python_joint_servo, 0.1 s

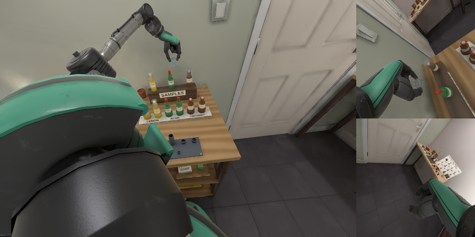R joints 145 102 -108 126 -90 84 -164, 391 -370 272, 0 0 -100, 98 18 0, 10, tips 15 29 125, 15 65 125, 6 43 74, -10 40 66, -21 39 59. L joints 105 91 -80 64 103 -76 -51, 433 668 237, 5 15 -99, -94 35 0, 14, tips 15 -26 125, 15 -65 125, 7 -44 65, -10 -41 58, -22 -41 52. Torso joints 254. Base. Head 57 42. Camera 95 70 468, 33 62 -71, 83 -55 -10
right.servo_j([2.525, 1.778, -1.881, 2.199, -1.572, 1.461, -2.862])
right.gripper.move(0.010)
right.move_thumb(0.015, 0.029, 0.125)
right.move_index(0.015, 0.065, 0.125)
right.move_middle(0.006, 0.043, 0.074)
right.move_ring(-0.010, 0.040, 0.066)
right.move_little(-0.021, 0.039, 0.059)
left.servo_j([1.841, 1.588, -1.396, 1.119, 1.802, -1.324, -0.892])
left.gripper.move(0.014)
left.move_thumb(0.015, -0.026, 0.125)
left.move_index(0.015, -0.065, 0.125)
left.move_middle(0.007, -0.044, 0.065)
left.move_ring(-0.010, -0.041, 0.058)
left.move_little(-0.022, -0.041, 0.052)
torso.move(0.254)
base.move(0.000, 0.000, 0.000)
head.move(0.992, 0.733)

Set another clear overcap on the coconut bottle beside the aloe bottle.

right.servo_j([2.532, 1.774, -1.872, 2.196, -1.565, 1.470, -2.860])
right.move_index(0.015, 0.064, 0.125)
right.move_middle(0.006, 0.044, 0.074)
right.move_little(-0.022, 0.040, 0.059)
left.servo_j([1.861, 1.694, -1.390, 1.389, 1.773, -1.317, -0.718])
left.gripper.move(0.000)
left.move_thumb(0.016, -0.033, 0.123)
left.move_index(0.016, -0.058, 0.124)
left.move_ring(-0.010, -0.042, 0.057)
left.move_little(-0.021, -0.041, 0.053)
torso.move(0.250)
